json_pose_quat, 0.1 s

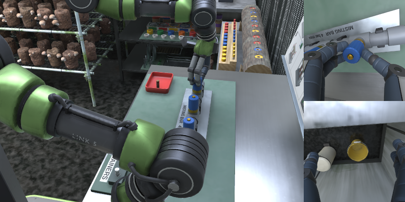R 625 -270 88, 0 0 -100, 100 0 0, 126, tips 0 -75 146, 12 74 147, -12 74 147. L 686 276 114, -12 -28 -95, 36 88 -31, 21, tips 0 20 144, 12 -19 147, -12 -18 146. Base. Camera 728 -549 617, -20 79 -58, 98 21 -4
{"right": {"position": [0.625, -0.270, 0.088], "rotation": [0.001, -0.707, -0.707, 0.001], "gripper": 0.126, "thumb": [0.000, -0.075, 0.146], "index": [0.012, 0.074, 0.147], "middle": [-0.012, 0.074, 0.147]}, "left": {"position": [0.686, 0.276, 0.114], "rotation": [0.034, -0.193, -0.969, 0.151], "gripper": 0.021, "thumb": [0.000, 0.020, 0.144], "index": [0.012, -0.019, 0.147], "middle": [-0.012, -0.018, 0.146]}, "base": [0.000, 0.000, 0.000]}

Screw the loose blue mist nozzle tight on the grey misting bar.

{"right": {"position": [0.625, -0.271, 0.088], "rotation": [0.000, -0.707, -0.707, 0.001]}, "left": {"rotation": [0.050, -0.316, -0.936, 0.148], "gripper": 0.005, "thumb": [0.000, -0.007, 0.131], "index": [0.012, 0.006, 0.136], "middle": [-0.012, 0.003, 0.137]}}
